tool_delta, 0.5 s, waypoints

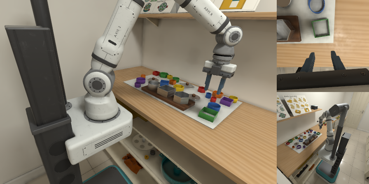R 342 252 585, -1 100 -1, 70 0 -71, 43. Base. Camera 433, 2 43 90, 100 -4 0

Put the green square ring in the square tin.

R553495590500501494497 B500500500
